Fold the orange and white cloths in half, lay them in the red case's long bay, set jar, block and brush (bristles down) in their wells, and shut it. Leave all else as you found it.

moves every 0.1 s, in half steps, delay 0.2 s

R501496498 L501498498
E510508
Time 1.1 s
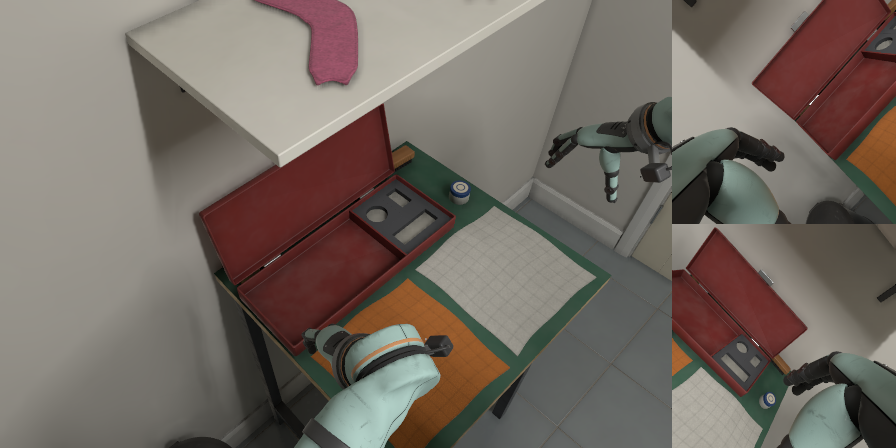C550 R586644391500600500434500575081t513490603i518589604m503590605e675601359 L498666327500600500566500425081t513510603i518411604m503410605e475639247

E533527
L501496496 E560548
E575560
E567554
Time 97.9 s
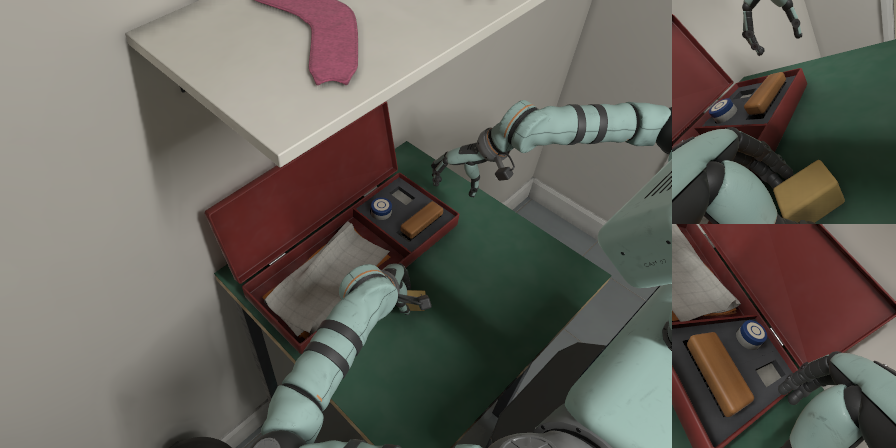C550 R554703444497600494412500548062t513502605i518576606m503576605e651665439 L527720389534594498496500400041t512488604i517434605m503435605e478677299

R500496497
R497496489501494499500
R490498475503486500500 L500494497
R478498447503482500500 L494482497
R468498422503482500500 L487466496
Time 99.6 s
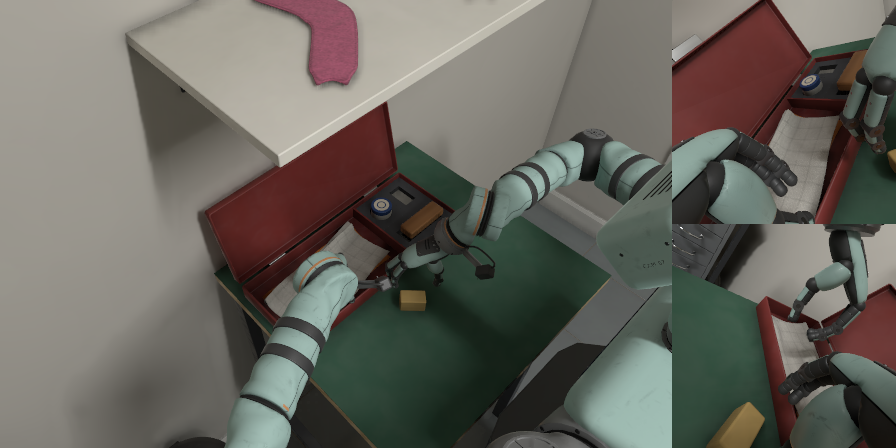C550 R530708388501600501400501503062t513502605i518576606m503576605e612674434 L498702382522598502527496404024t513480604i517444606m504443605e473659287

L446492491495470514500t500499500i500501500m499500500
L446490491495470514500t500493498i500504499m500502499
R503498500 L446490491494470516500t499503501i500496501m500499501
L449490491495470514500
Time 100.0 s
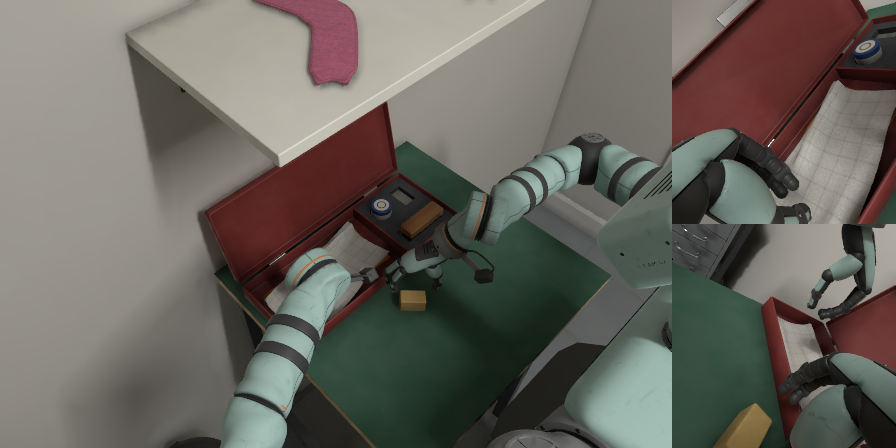C550 R530710388500600500400500502062t513502605i518576606m503576605e611676433 L485701380511599502549497413015t513474604i517448605m503445605e473655286

L459492495495474512500
L471494496498482509500
L487494496499492504500
L497496497
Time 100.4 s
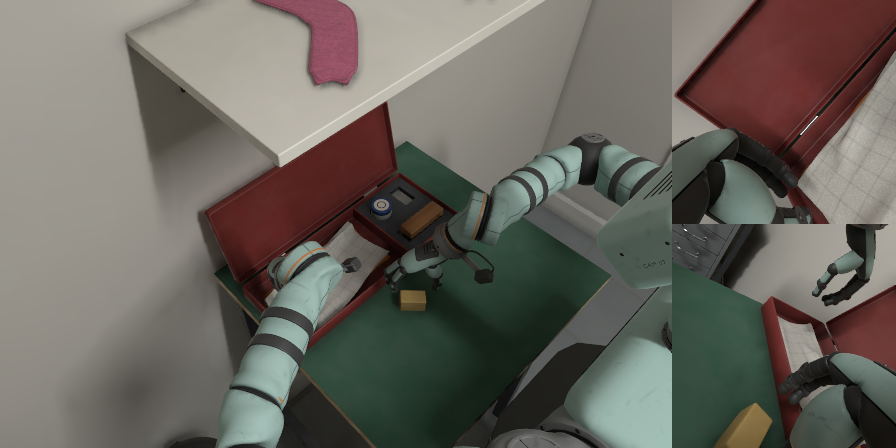C550 R530710388500600500400500502062t513502605i518576606m503576605e611676433 L474700379502600500566499425019t512476604i517445605m503444606e473653288

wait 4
L503496500
R503496500
hold
hold
R500510500500502500500
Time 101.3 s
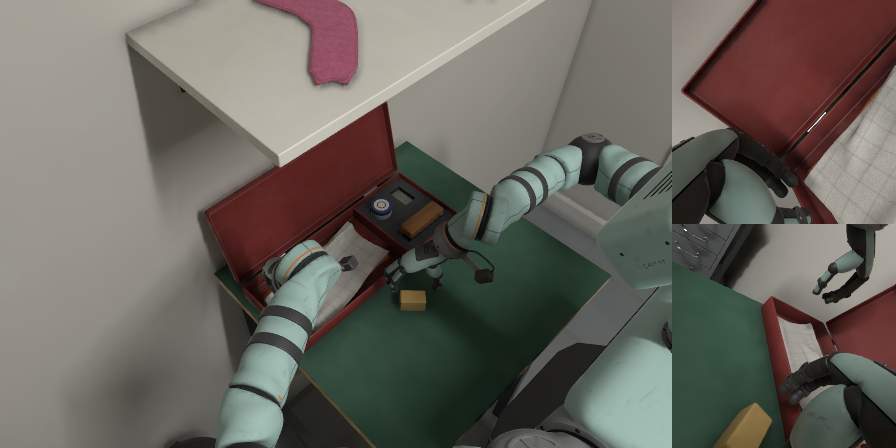C550 R530710388500600500400500502062t513502605i518576606m503576605e611676433 L473700379500600500568499426020t512477604i517445605m503444606e473653288

R500524500500504500500
R500528500500504500500
R501528499t500502500i500499500m500497500
R503526500t500504500i500497500m500495500
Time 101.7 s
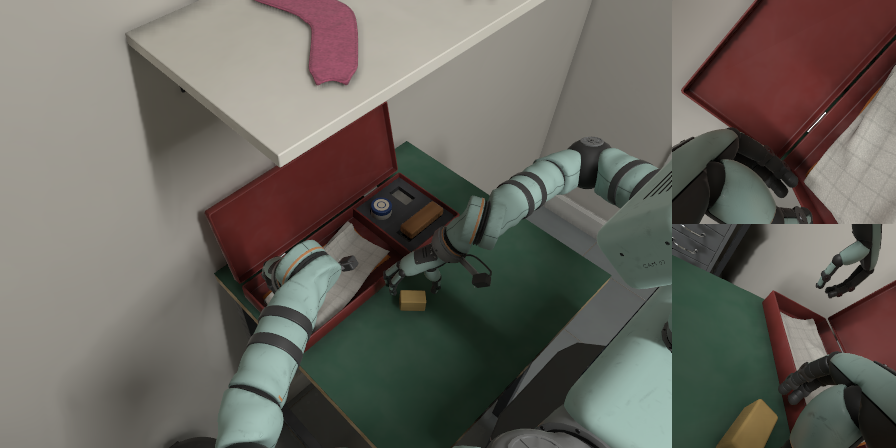C550 R530713388500600500400500504062t513502605i518576606m503576605e612678432 L473700379501600500568499426020t512477604i517445605m503444606e473653288

R503520500t500504500m500495500
R503510500t500504500i500497500m500495500
Rt500504500i500497500m500495500
R501498499t500504500i500497500m500495500
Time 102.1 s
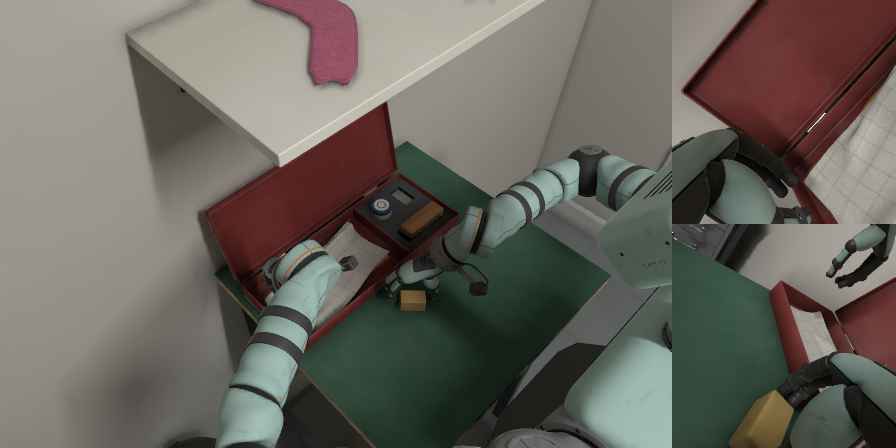C550 R529719388501600500400501504055t513505605i518574606m503572605e613682431 L473700379500600500568499426020t512477604i517445605m503444606e473653288

Rt500504500i500497500m500495500
Rt500504500i500496500m500495500
Rt500499500m500501500
Ri500496500m500501500
Ri500495500
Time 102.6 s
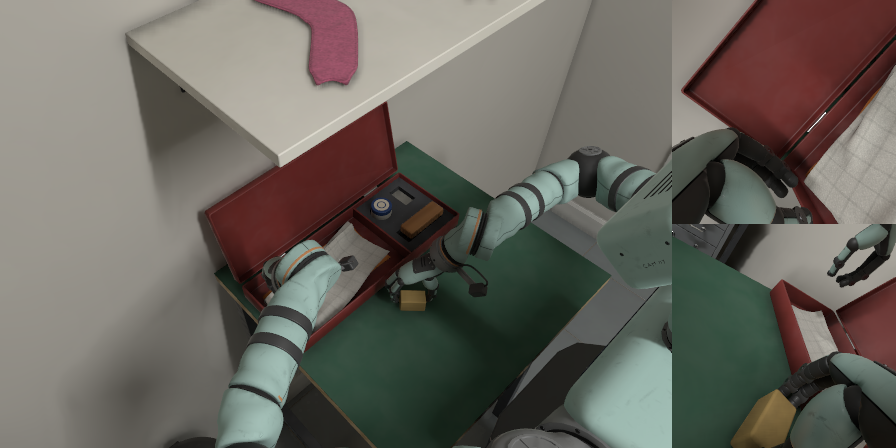C550 R529719388500600500400500504047t513509605i518570606m503567606e613682431 L473700379501600500568499426020t512477604i517445605m503444606e473653288

hold
Rt500504500m500498500
Rt501516499i500492499m500494499
Rt502527496i500486497m500491498
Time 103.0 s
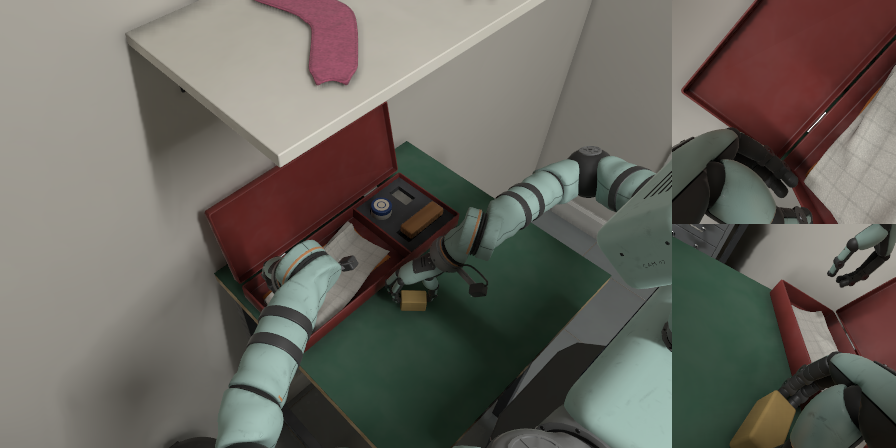C550 R529719388500600500400500504047t513507605i518566606m503568606e613682431 L473700379500600500568499426020t512477604i517445605m503444606e473653288

R503494500t502528494i499483496m500491498
R503478500500504500500t502529493i499480495m500489497
R503460500499506501500
R502446507499508501500
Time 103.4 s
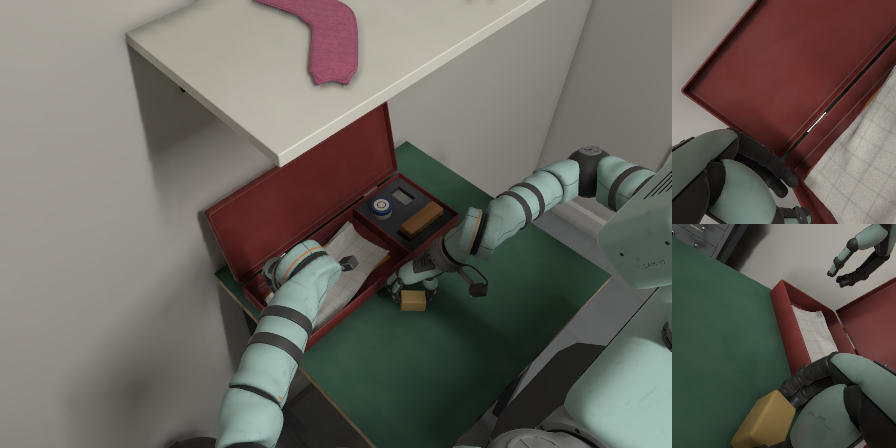C550 R529719388500600500400500504042t513511605i518565606m503565605e613682431 L473700379501600500568499426020t512477604i517445605m503444606e473653288

R501438520499514504500
R504452549497522506500
R505470580495528506500
R505484599495530506500
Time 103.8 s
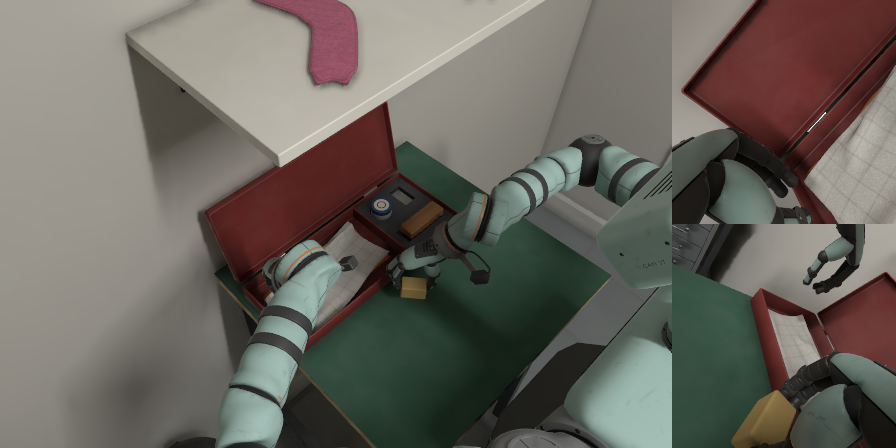C550 R529710390499600500400499510041t513512605i517565606m503565605e612676433 L473700379500600500568499426020t512477604i517445605m503444606e473653288

R504488606496532507500
R504490606496534507500
R505494605496534507500
R504496606498532509500
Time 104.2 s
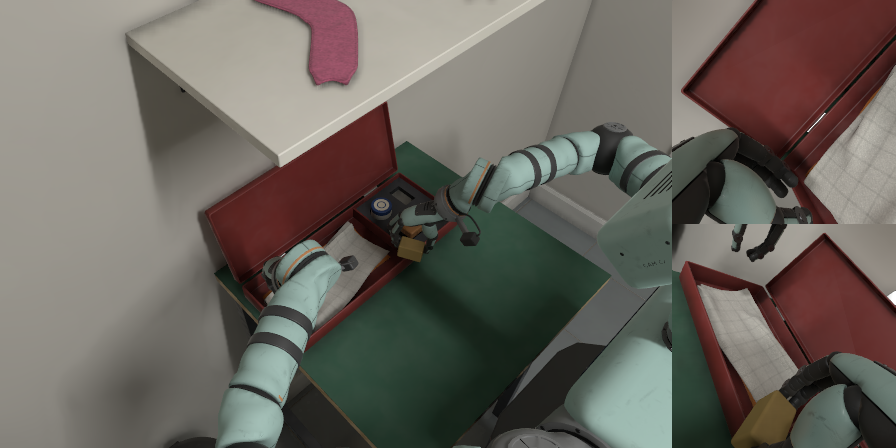C550 R530704411493600496406495534041t513512605i517565606m503565605e621673437 L473700379501600500568499426020t512477604i517445605m503444606e473653288

R504498606498532509500
R504502603496532507500
R503504598496528507500
R504508579497524506500t500527493
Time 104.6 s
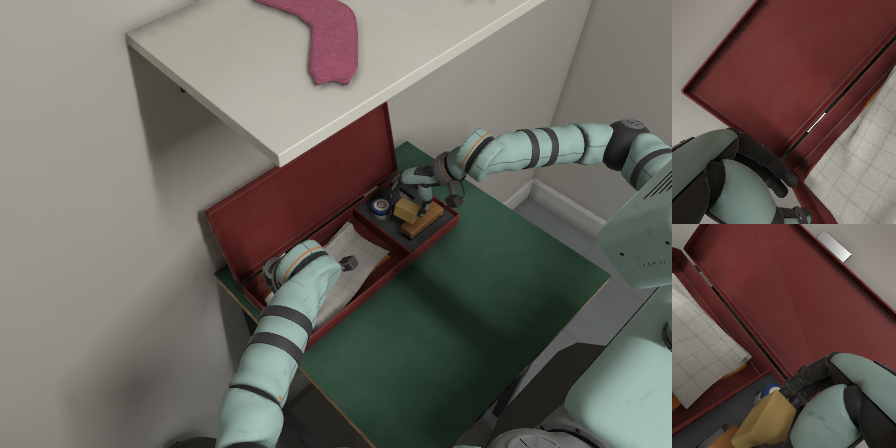C550 R530704435487599495418492556041t513512605i517565606m503565605e628672438 L473700379500600500568499426020t512477604i517445605m503444606e473653288

R503514559499522504500
R503520532500514503500
R502524510500506503500
R500516500
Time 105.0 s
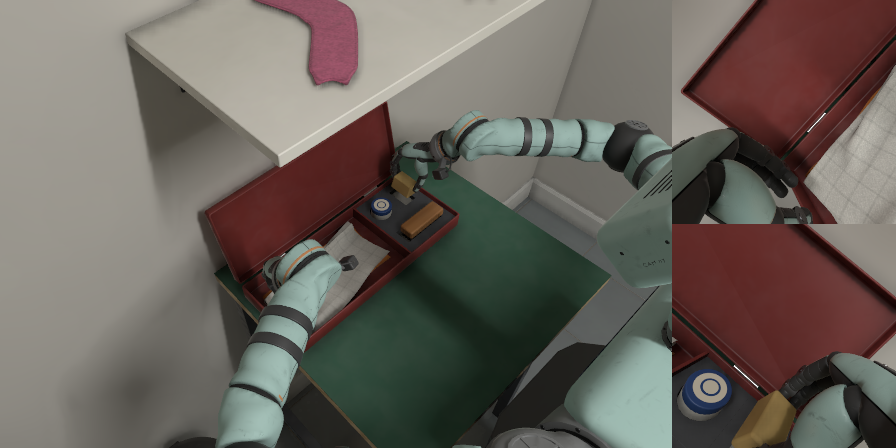C550 R530707453482598495431491571041t512512605i517564605m503565605e629674438 L473700379500600500568499426020t512477604i517445605m503444606e473653288

R501504499501502501500
hold
hold
hold
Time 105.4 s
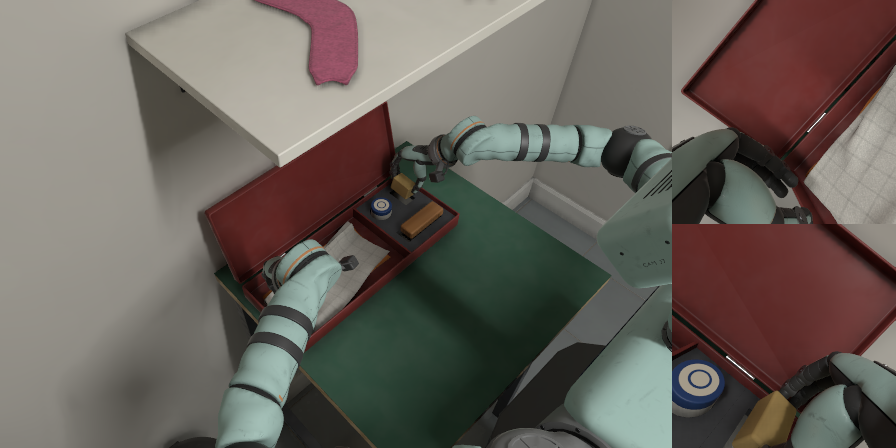C550 R530711455480598496433490574041t512511604i517564605m503565605e630676437 L473700379500600500568499426020t512477604i517445605m503444606e473653288

Rt503528493
hold
R500494497
hold
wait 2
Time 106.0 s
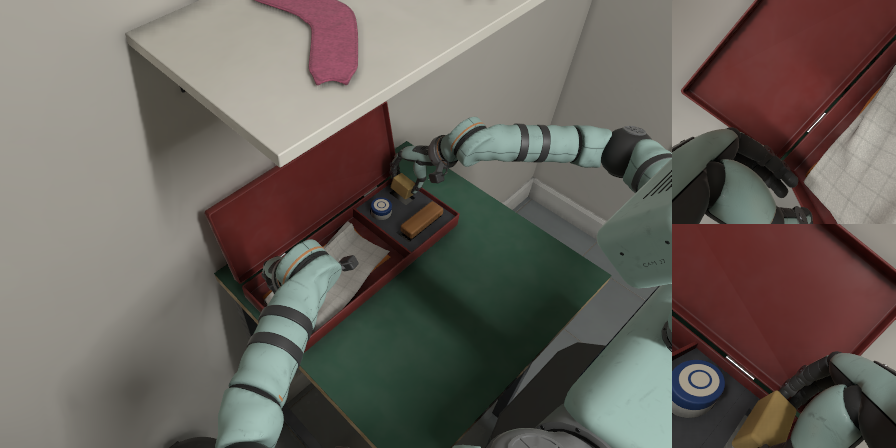C550 R530710455480598496433489574041t512511605i517564605m503565605e629676437 L473700379500600500568499426020t512477604i517445605m503444606e473653288

R504502498499500499500
R506506497
R503506497
R501504499
R501504499
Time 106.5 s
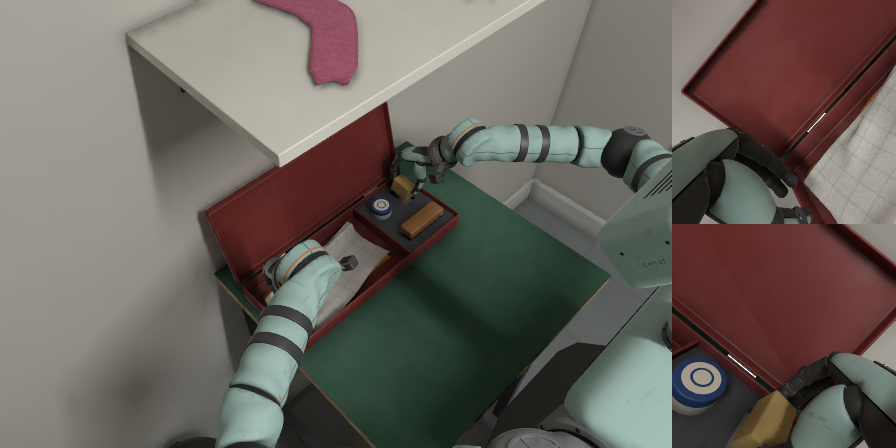C550 R530711454481598495433490574041t512511605i517564605m503565605e630676437 L473700379500600500568499426020t512477604i517445605m503444606e473653288

R503502497
R506500497
R508498497
R506498500494498495500
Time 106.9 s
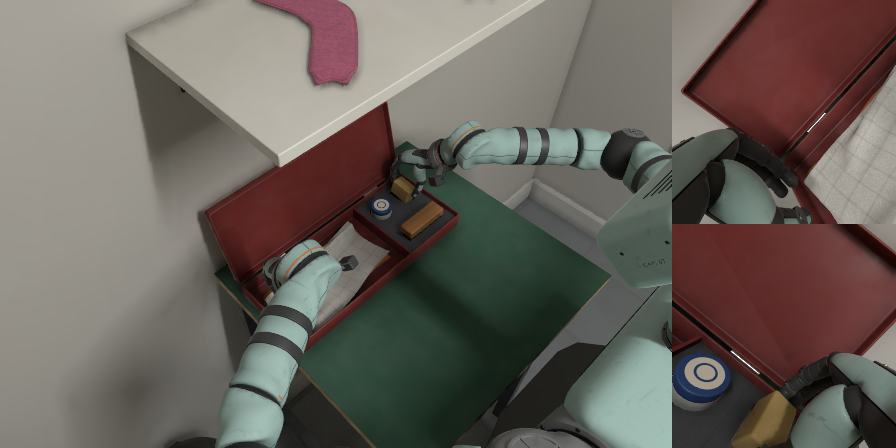C550 R530713454481598495433490574041t512511605i517564605m503565605e630677437 L473700379500600500568499426020t512477604i517445605m503444606e473653288

R502498504489498488500
R499500501496498483500
R496500496505500480500
R494502495512500481500
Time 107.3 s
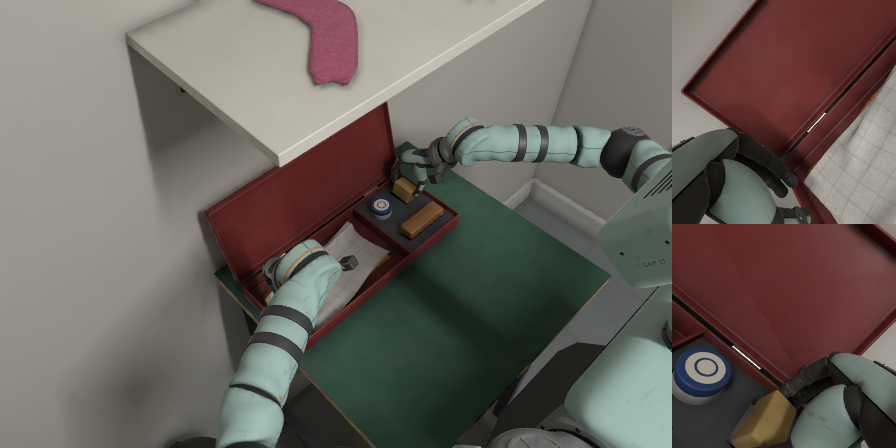C550 R531713455485598491432496573041t512512605i517564605m503565605e628676437 L473700379500600500568499426020t512477604i517445605m503444606e473653288

R495502493516500482500
R497504494511500488500
R497506497
R500504497
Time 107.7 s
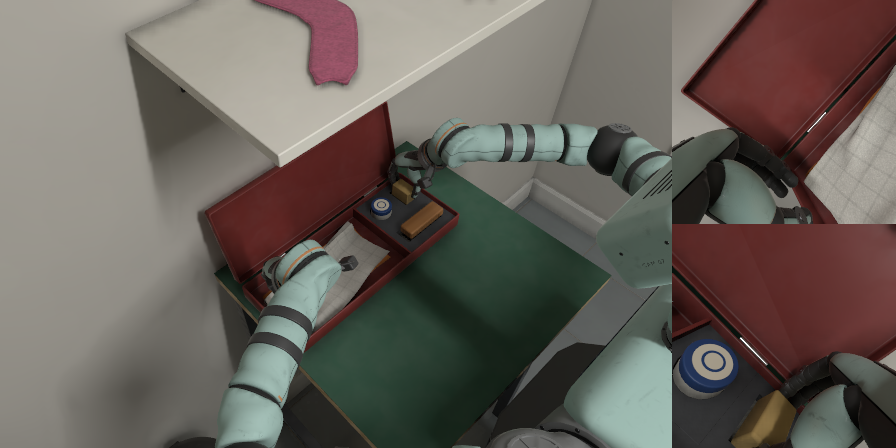C550 R530714454497600497432501573041t513512605i517564605m503565605e622674437 L473700379500600500568499426020t512477604i517445605m503444606e473653288

R501504499
hold
hold
Rt501521496i500485497m501492499
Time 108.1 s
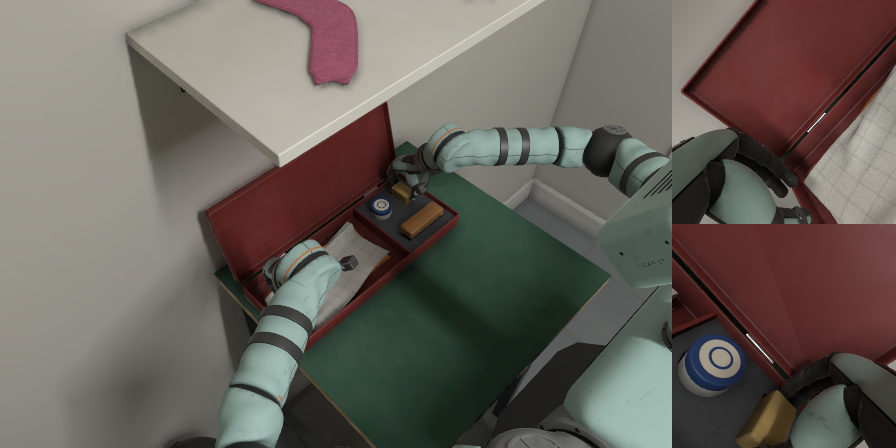C550 R530716454501600500432501573041t513512605i517564605m503565605e620674436 L473700379500600500568499426020t512477604i517445605m503444606e473653288

Rt500507499i500495499m500497499
Rt500499500i500501500m500501500
Rt500499500i500501500
Rt500499500i500502500m500502500
Rt500499500i500502500m500502500
Rt500496500i500505500m500506500
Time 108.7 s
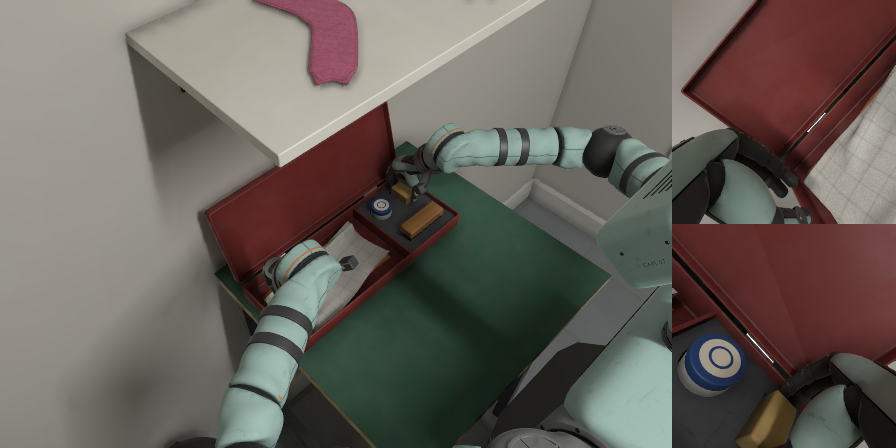C550 R529716454501600500432501573047t512508604i517567605m503567605e620674436 L473700379500600500568499426020t512477604i517445605m503444606e473653288

Rt500494500i500507500m500508500
Rt500496500m500506500
Rm501502500
Rt500501500m501501500
Rm501501500
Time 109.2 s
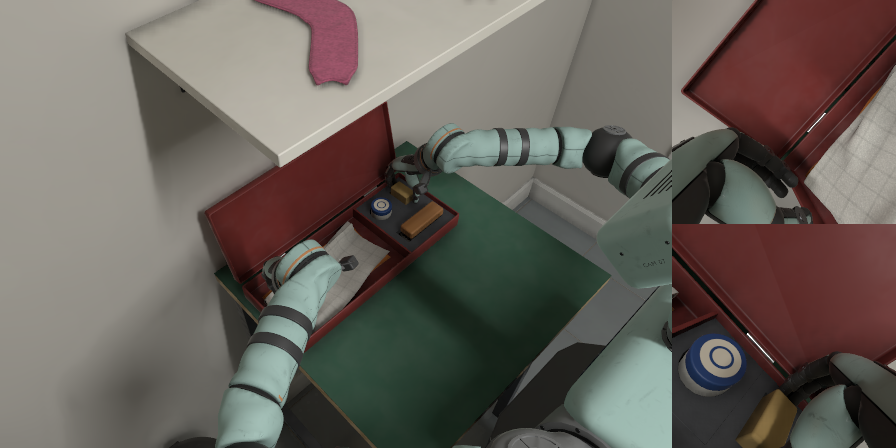C550 R529716454501600500432501573058t512503605i517574605m503573605e620674436 L473700379500600500568499426020t512477604i517445605m503444606e473653288

Rm500501500
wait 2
R501478499 L505486513504500504500
R503460497t500497500i500503500m500503500 L507472528509500511500
R510450492503500500500t500494500i500506500m500506500 L512458543513500515500
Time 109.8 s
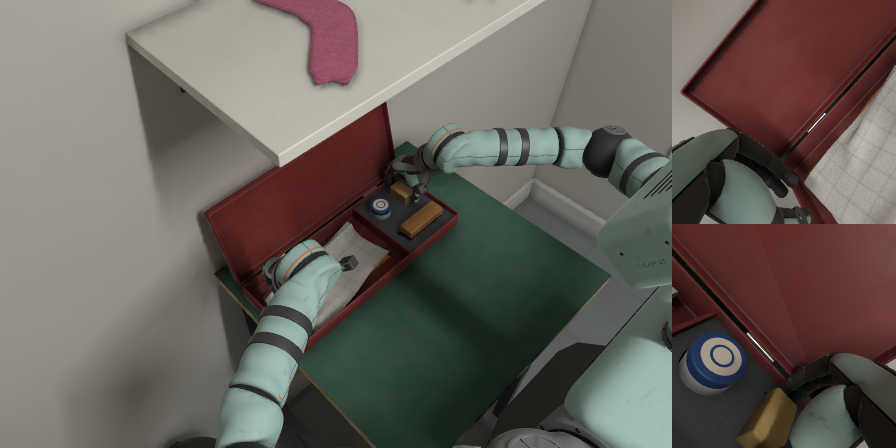C550 R529716454501600500432501573057t512504605i517574605m504574605e620674436 L473699379500600500568500426020t512477604i517445605m503444606e473653288

R521448489506498500500m500506500 L515450554519500517500
R544456475510496498500 L516442563522500520500
R566466460515494498500 L517438567524500522500
R580470454520490499500 L519438568524500522500
